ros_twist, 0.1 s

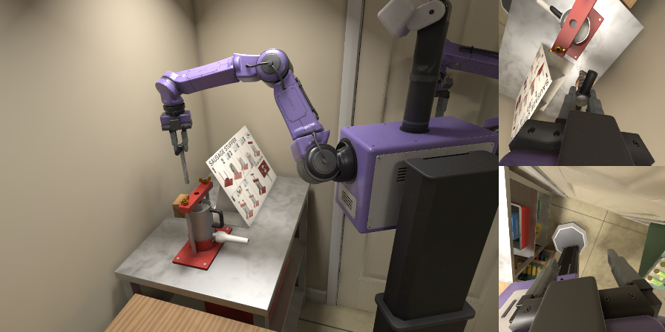R 300 -221 378, 0 0 -100, 0 -100 0, 94. L 370 627 335, 1 0 -100, 5 100 0, 23. Base. Camera -633 513 722, 89 -10 -43, -14 -99 -6

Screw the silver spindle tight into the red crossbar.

right_twist: {linear: {x: 0.000, y: 0.000, z: 0.000}, angular: {x: 0.00, y: 0.00, z: 0.00}}
right_gripper: {position: 0.094}
left_twist: {linear: {x: -0.201, y: -0.066, z: 0.126}, angular: {x: 0.05, y: -0.05, z: 0.24}}
left_gripper: {position: 0.013}
cmd_vel: {linear: {x: 0.000, y: 0.000}, angular: {z: 0.00}}
